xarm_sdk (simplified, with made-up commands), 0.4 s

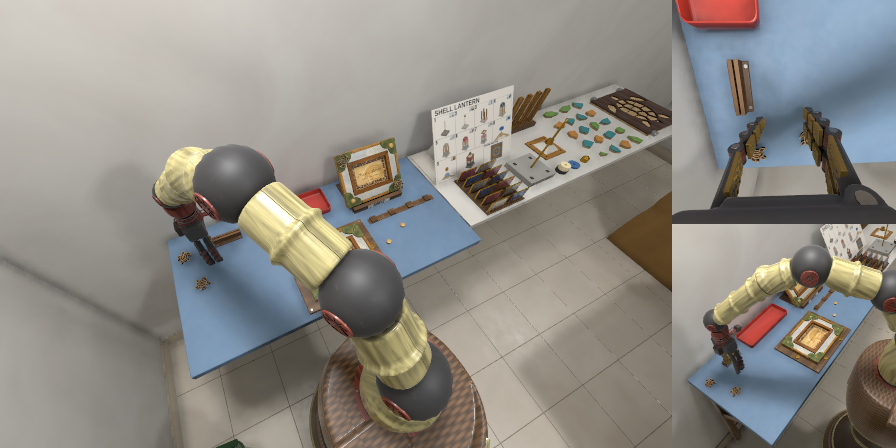R 658 255 82, -3 -1 -100, -100 7 3, 63. Base. Camera 42 157 899, 50 -30 -81, -52 -86 1
arm.set_servo_cartesian([657.9, 255.3, 81.5, 178.4, -0.5, -94.3])
arm.set_gripper_position(405)
base.move(0.0, 0.0, 0.0)

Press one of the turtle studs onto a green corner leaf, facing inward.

arm.set_servo_cartesian([722.8, 336.7, 75.5, 179.7, -0.1, -94.1])
base.move(0.0, 0.1, 0.0)
